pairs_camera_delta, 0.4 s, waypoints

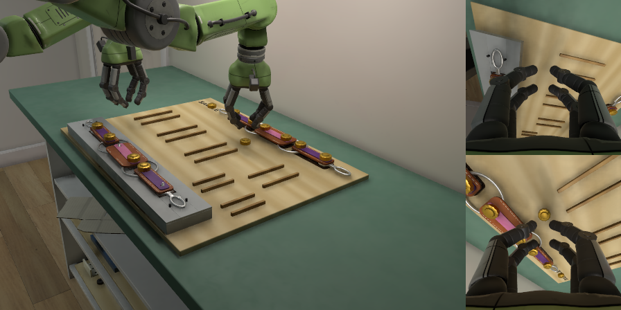R 32 -83 1048, -5 84 53, -99 1 -11, 19, tips 19 -17 146, 18 17 146, -18 18 147, -18 -18 147. L -262 -137 1102, 2 92 39, 68 -30 67, 19, tips 18 18 147, 18 -17 147, -18 -17 147, -18 17 147. Base. Camera 442, 2 -90 -43

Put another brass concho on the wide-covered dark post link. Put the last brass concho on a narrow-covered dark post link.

R: position x=-2 y=-1 z=+1 rotation rx=+0.1 ry=+0.3 rz=-0.6 grip=-1 thumb thumb_x=+0 thumb_y=-1 thumb_z=+0 index index_x=+0 index_y=+0 index_z=+0 middle middle_x=+0 middle_y=+0 middle_z=+0 ring ring_x=+0 ring_y=+0 ring_z=+0 | L: position x=+138 y=-40 z=+88 rotation rx=-2.1 ry=-17.1 rz=-13.6 grip=-1 thumb thumb_x=+0 thumb_y=+0 thumb_z=+0 index index_x=+0 index_y=+0 index_z=+0 middle middle_x=+0 middle_y=+0 middle_z=+0 ring ring_x=+0 ring_y=+1 ring_z=+0
